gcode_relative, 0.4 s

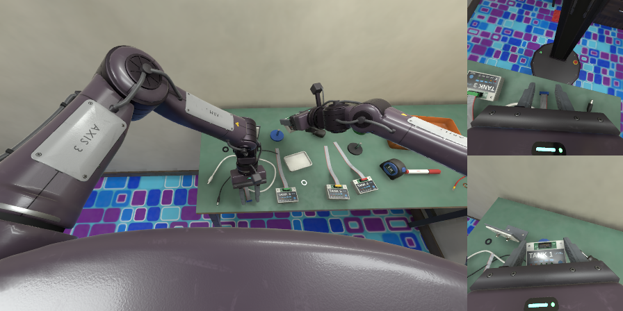R 600 -209 959, 62 31 -72, 46 -89 1, 74. L 326 -54 843, -54 -11 -83, -20 98 0, 40. Base. Camera 123 -1 1514, 49 1 -87, 2 -100 0

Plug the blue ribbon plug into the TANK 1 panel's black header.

T1 G91 G1 X-72.3 Y-3.7 Z32.2 A0.0 B-1.8 C15.3 S64.4
